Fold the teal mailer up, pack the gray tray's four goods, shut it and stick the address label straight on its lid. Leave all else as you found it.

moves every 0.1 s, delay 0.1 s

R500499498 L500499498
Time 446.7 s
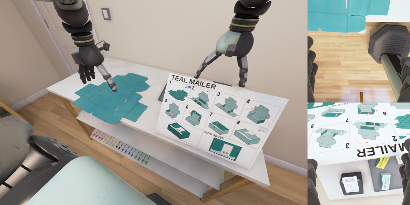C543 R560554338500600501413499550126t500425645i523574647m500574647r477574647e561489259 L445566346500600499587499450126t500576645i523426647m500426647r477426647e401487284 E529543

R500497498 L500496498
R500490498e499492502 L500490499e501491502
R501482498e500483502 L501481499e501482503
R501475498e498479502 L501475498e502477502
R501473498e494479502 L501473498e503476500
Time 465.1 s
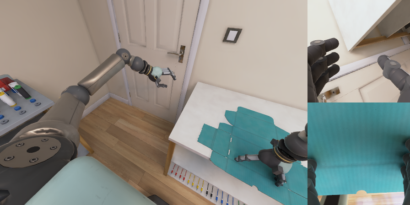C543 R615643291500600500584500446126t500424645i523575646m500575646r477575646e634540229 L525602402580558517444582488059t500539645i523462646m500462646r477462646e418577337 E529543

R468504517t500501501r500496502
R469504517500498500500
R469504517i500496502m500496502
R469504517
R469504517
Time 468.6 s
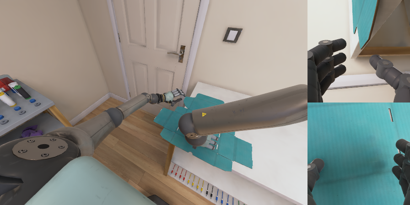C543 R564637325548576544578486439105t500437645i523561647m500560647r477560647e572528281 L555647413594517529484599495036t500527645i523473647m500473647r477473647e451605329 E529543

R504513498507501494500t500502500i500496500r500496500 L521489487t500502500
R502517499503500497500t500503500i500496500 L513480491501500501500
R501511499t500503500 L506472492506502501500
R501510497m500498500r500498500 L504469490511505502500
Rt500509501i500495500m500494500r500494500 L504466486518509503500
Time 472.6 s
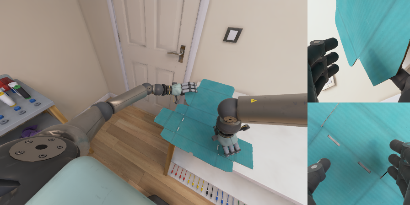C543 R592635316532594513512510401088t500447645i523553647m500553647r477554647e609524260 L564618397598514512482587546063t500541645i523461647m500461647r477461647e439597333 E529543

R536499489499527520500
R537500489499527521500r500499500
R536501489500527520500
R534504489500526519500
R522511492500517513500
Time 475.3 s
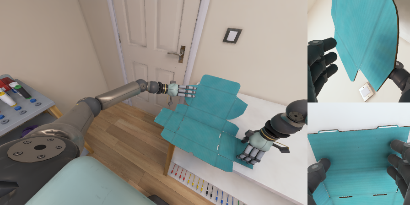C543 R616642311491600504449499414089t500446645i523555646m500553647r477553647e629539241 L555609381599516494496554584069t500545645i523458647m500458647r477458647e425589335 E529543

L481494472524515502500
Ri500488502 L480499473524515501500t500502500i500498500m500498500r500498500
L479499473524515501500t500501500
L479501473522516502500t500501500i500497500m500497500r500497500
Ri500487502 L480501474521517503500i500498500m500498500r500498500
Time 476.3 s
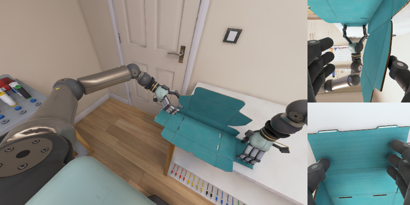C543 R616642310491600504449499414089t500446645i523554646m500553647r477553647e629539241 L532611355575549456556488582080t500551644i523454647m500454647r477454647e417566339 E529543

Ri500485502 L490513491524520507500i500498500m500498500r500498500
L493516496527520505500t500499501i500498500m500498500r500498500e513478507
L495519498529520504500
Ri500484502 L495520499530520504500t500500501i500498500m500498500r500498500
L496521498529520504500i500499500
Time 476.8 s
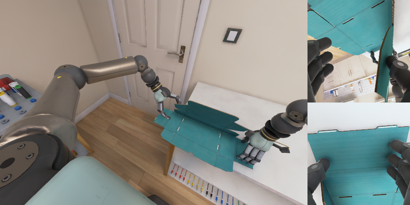C543 R616642311491600503449499414089t500446645i523554646m500553647r477553647e629539241 L527620353554576465582461542082t500552645i523451647m500452647r477452647e422556342 E529543

L496523496527519506500t500501500i500498500m500498500r500498500
Rt500501500i500484502 L496528493523517510500m500498500r500498500
L498524493517512510500
Ri500483502 L500511496
L500503498502501502500
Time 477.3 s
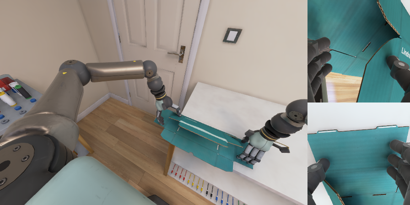C543 R616642311491600503449498414090t500445645i523554646m500553647r477553647e629539241 L524631351538591483593463505086t500553645i523450647m500449647r477449647e427554343 E529543

hold
hold
Lt500498500
Rt500502501 L504494506498502496500t500497500
Ri500482502 L508483519496507488500t500493500i500502500m500502500r500502500
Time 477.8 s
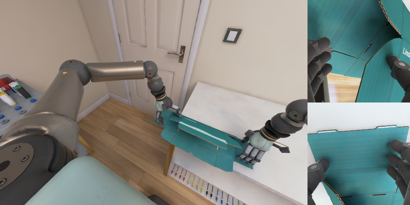C543 R616642310491600503449498414090t500445645i523553646m500553647r477553647e629539241 L525630352539590482592461504086t500553645i523450647m500449647r477449647e426554343 E529543

Rt500503501i500482501 L511476529494509483500t500490500i500503500m500503500r500503500
L512476534494507483500t500493500i500502500m500502500r500502500
L515479535495504485500i500502500m500502500r500502500
Ri500482501 L516484536495502488500t500497500i500502500m500502500r500502500
L517490535495501491500t500496500i500503500m500503500r500503500
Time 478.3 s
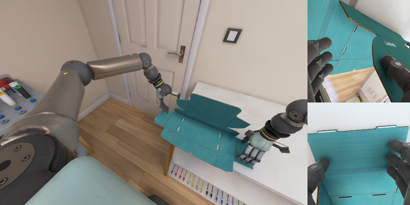C543 R616642310491600503449498414090t500445645i523553646m500553647r477553647e629539241 L532619369559574468578437500076t500546645i523452647m500452647r477452647e431554344 E529543

L518497533495500494500t500495500i500503500m500503500r500503500
Rt500504501i500481501 L514503532496498497500t500494500i500504500m500504500r500504500
L505506532497496500500t500503500i500501500m500502500r500502500
L491506531497495503500t500503500i500502500m500502500r500502500
Rt500505500 L476506530497494506500t500503500
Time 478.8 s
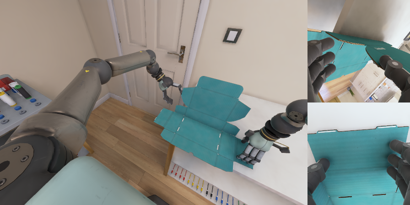C543 R616642310491600503449498414090t500445645i523553646m500553647r477553647e629539241 L535620387563569465575435508070t500544645i523456647m500456647r477456647e450553347 E529543

R499508499502499501500t500503501i500482502m500501500r500501500 L472506516498491508500i500502500m500502500r500502500
R498500500502496500500 L479505492499488508500
R497492501502493499500 L484502475501487508500
R496485502502492499500t500499500i500487501m500501500r500501500 L485498471502487508500t500499500
R494486502502487498500t500495500i500508500m500503500r500503500 L484498464502484509500t500497500i500501500m500501500r500501500e452513487
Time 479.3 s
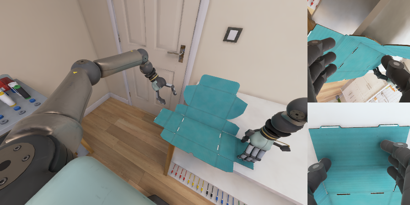C543 R614639310492600503456499410088t500447646i523538648m500553647r477553647e628536239 L523622383559578477581446525069t500544645i523457647m500457647r477457647e429555343 E529543

R493493504502482497500t500497499i500511498m500497500r500497500 L482499457502481510500t500499500
R492497506501478497500i500515498m500501500r500500499 L481501453501479511500t500498500
R492497507501476496500t500499500i500508499m500498500r500498500e488491516 L483503449501478512500t500499500i500501500m500501500r500501500
R492498508501475496500t500498500i500508499m500503500r500503500e487490516 L491506447502478512500t500499500
R492498507501475496500t500497500i500503500m500501500r500501500e489494514 L501509445503478511500t500501500
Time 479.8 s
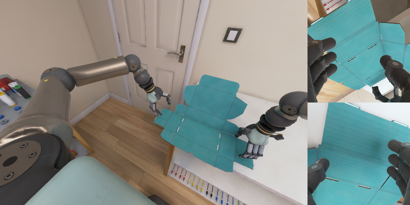C543 R610636314497600503495503400092t500444645i523552647m500553647r477553646e624531246 L514624359546589502574461555067t500542645i523458647m500458647r477458647e411558336 E529543

R492498507501475496500t500499500i500503500m500502500r500502500e491499513 L513512447503480510500
R492498507501475496500t500498500i500500499m500499500r500499500 L522514450504483508500e549491520
R492498507501475496500i500503500m500503500r500503500e492499511 L527515452504484507500e565478522
R491498507501475496500t500497500i500501500m500501500r500501500e494503509 L528514453504484506500e581470518
R491498506501476496500t500498500i500504500m500504500r500504500e493501509 L527515454505484506500e594466509
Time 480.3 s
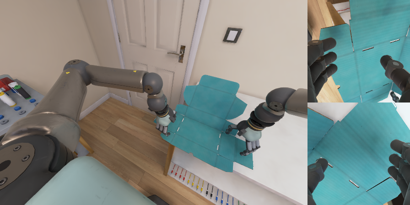C543 R606635319503600505542503409096t500441645i523556647m500556647r477556647e620530251 L525631332528594521558466574067t500543645i523458647m500458647r477458647e438550345 E529543

R491497506501476496500t500495500i500506500m500506500r500506500e492497509 L526515455505485507500e602472497
R492496507501476496500t500498500i500503500m500503500r500503500 L519510465503488505500e580486490
R491497507501476496500t500496500i500505500m500505500r500505500 L509504482501494502500
R486497511501477496500t500499500i500501500m500501500r500501500
R480498518501479496500t500496500i500504500m500504500r500504500
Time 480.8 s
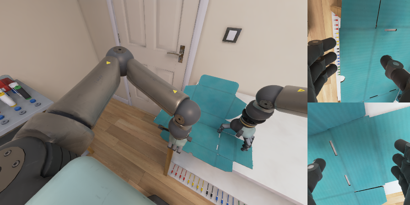C543 R600634324508599509578499437106t500437645i523561647m500561647r477561647e614527255 L532636319517594530548465581067t500543645i523458647m500458647r477458647e470542343 E529543

R473501525501484497500t500493500i500507500m500507500r500507500
R468504532t500491500i500510500m500509500r500510500
R472509528t500492501i500506501r500506501 L500500499
R483515516i500506500m500506500r500506500
R493519506t500495500
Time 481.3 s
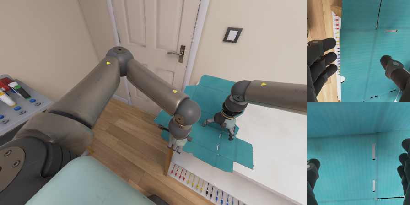C543 R588638337509599510586497449126t500427646i523572647m500571647r477571647e603531267 L532636318518594529548466581067t500543645i523458647m500458647r477458647e470542343 E529543

R498520500t500497499
R500516498
hold
hold
R500509498
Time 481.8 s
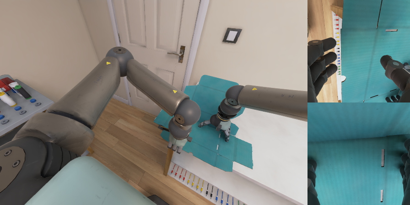C543 R587643339509599511586498448126t500424645i523574647m500574647r477575646e603535269 L532636319518594530548465581067t500543645i523458647m500458647r477458647e470543344 E529543

hold
hold
L502518499e508499498
L504534500e517497495
Rr500498501 L509526511e510500497
L512508520t500499500e499500500
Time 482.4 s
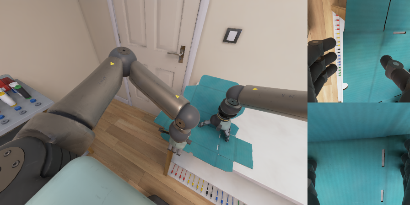C543 R587643339508599511586499448126t500424645i523574647m500574647r477575646e603535270 L533645319517594530548466581067t500543645i523458647m500458647r477458647e475542342 E529543

Rt500501501 L509489517m500501500r500501500
L504475509t500498500m500500499r500500499
L507464512503500498500t500497500i500502500m500502500r500502500e496466494
L512461519507500496500t500491499i500505499m500505499r500506499e499463491
Rt500501500r500497501 L516468525509500495500t500485498i500509499m500510499r500510499e497475494
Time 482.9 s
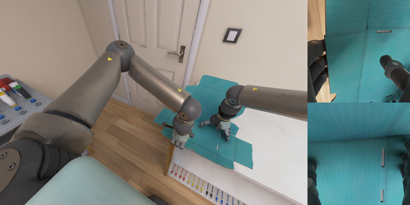C543 R588643339509599511585499448126t500424645i523574647m500574647r477575646e603535269 L538636328519593533547462580067t500541645i523457647m500457647r477456647e472531340 E529543

L518482529510499494500t500484497i500510499m500511499r500511499e499492498
L519496532511499493500t500485497i500511499m500511499r500511499e504503500
L517506528509500494500t500489497i500509499m500509499r500510499
L508502513503500498500t500497500i500505500m500505500r500506500
Rr500496502 L498493498498500502500t500507502i500502500r500503500
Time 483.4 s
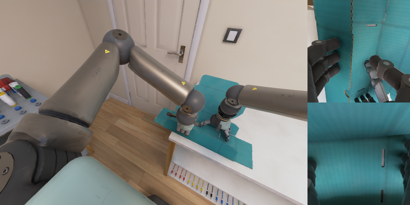C543 R588643339509599511585498448126t500424644i523574647m500574647r477575646e603535270 L547631342528584546543446573039t500523642i523467646m500466645r477465646e473530340 E529543

Rt500502501 L494491489494500504500t500516503i500495501m500496501r500497501
L493492487491500505500t500510503i500500501m500501501r500502501
L492494485489500506500t500509502i500497501m500498501r500499501
L489493484489499506500i500500501
Rt500503501r500496502 L481485486488499507500t500506500i500496500m500496500r500496500
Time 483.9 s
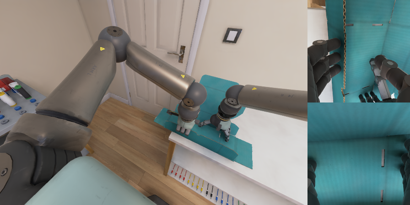C543 R588643339509599511585498448126t500424644i523574647m500574647r477575646e603535270 L543627335520592533547462579052t500535645i523465647m500465647r477465647e469527340 E529543

L471478490488502508500t500502500i500500499m500499500r500499500
L461481494489512508500t500504500i500497500m500496500r500496500
Rt500503502r500495502 L453490495489522509500t500502500i500499500m500499500r500499500e452495502
L449499496490529509500t500505500i500495500m500496500r500496500e452499500
L449504495492532509500t500502500i500499500m500499500r500499500
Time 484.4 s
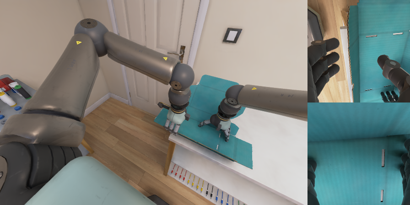C543 R588643339509599511585498448126t500424645i523574647m500574647r477575647e603535269 L523620331509599511568486572060t500539645i523462647m500462647r477462647e447523341 E529543

L453509493494531508500t500504500i500496500m500496500r500496500
L459511493495529506500t500502500i500499500m500499500r500499500
Rt500503501 L465515491497525503500t500505500i500495500m500495500r500496500
Rr500494502 L472517490499520501500t500507500i500493500m500493500r500493500
L484511493500511501500t500510500i500490500m500490500r500490500
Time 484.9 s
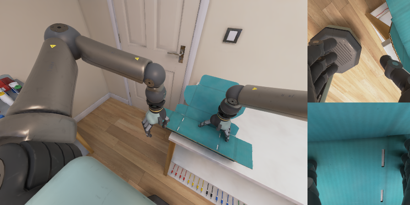C543 R588643339509599511585498448126t500424645i523574647m500574647r477575647e603535269 L500626327502600499596498528068t500544645i523458647m500458647r477458647e430528340 E529543

Lt500509500i500491500m500491500r500491500
hold
hold
L506518505500500500500t500501500i500500499m500500499r500500499e509508505
Rr500493502 L511535512500501500500t500501500i500499500r500499500e518516509
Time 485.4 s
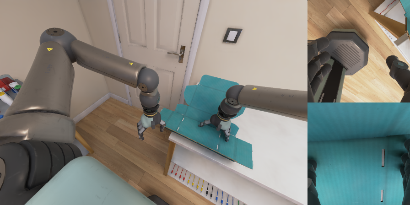C543 R588643339509599511585498448126t500424645i523574647m500574647r477575646e603535270 L498629326502600499598498522087t500553645i523448647m500448647r477448647e431530341 E529543

L516530521t500504500i500496500m500496500r500496500e521514508
L521515529t500502500i500499500m500499500r500499500
Rr500493503 L526501531t500504500i500497500m500496501r500497500
Rt500504502 L531492527i500499500m500499500r500499500
L537488516t500507499i500495500m500496500r500495500
